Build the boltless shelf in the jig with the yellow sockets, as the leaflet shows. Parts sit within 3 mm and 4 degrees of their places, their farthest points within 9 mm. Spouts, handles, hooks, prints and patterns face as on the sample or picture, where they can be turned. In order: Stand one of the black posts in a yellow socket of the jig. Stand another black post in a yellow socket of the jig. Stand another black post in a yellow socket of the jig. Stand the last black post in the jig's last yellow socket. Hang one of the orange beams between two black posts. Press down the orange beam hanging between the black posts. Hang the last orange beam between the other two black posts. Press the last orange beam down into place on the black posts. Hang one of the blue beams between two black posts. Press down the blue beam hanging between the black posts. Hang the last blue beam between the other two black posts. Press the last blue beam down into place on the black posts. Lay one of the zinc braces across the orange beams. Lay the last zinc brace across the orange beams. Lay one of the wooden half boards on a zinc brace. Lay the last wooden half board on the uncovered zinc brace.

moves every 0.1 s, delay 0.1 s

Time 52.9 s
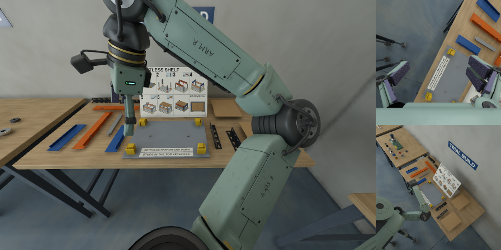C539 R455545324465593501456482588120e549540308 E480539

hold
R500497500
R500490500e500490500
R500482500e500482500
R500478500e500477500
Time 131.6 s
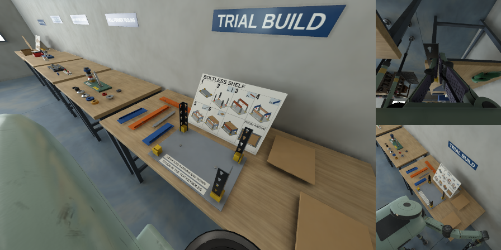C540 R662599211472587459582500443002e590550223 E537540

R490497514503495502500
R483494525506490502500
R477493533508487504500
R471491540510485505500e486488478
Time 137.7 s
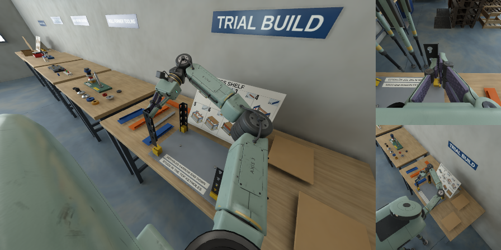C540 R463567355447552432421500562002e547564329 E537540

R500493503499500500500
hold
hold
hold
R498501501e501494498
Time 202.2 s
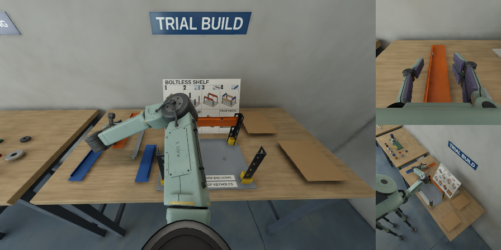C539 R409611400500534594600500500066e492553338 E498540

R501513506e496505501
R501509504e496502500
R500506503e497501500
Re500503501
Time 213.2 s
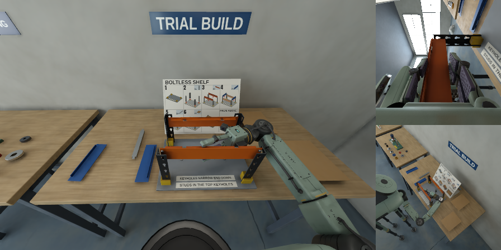C539 R512581323407500463500600500049e584597258 E498540

R501509498
R500508498500499500500
R500506497
R500502497
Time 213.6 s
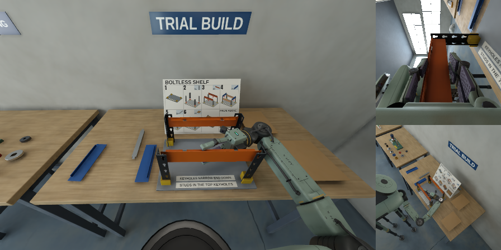C539 R512584322408499462499600500049e584599258 E498540

R500500497
hold
hold
hold
R501500499499499500500
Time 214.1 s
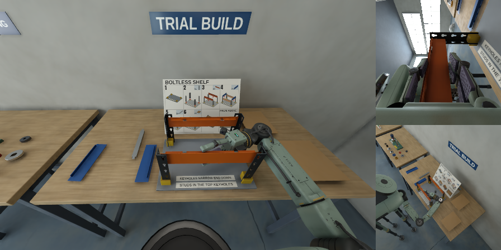C539 R512584321408500461499600500049e584599257 E498540

R501500497499498500500
R500500496499498500500
R500500495
R500500494
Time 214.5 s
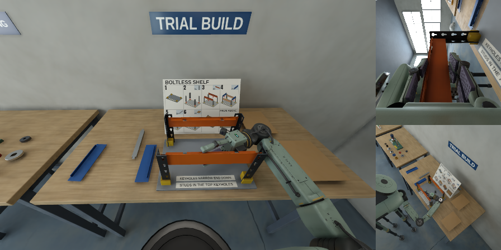C539 R513584320408499460499600500049e584599257 E498540

R500500494
R500500490
R501499486500499500500
R500500484
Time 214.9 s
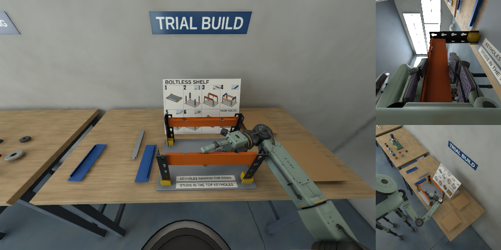C540 R513584319407499463499600500049e584600254 E498540

R499500483499497500500
R499500485
hold
hold
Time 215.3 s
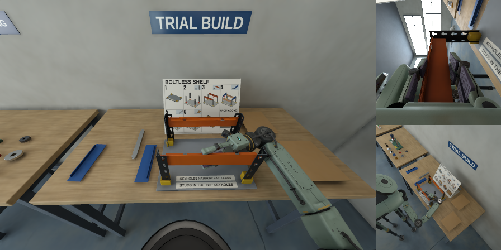C540 R513584318407499464499600500049e584600252 E498540

R499500489499496499500
R499501491
R499504494
R498507496500496498500
R498509497501497497500
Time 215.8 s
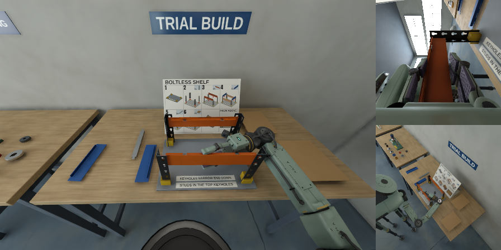C539 R513585318407497463497600500049e584602253 E498540

R499511499502497495500
R499511500504498495500
R499512501
R499513501504499494500
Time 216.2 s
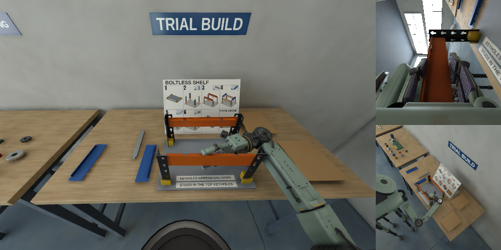C539 R513586319408498462497600501049e583602255 E498540

hold
hold
R499510503502499495500
R499507504501499496500
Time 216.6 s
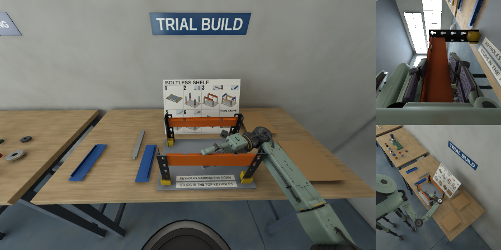C539 R513586319408498461498600501049e583602255 E498540

R499504505500500497500
R499502505500500498500
R499501505
R499501503e501494503
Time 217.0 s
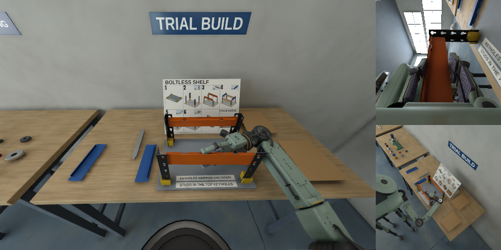C539 R512586320408499460498600500049e583601256 E498540

Re501494501
hold
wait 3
R500497502499500498500
R501495502
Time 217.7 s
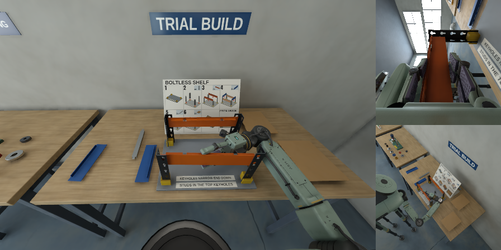C539 R512586320408499460498600500049e584601256 E498540

R501494501499499499500
R501495500
R499496499
R498498498
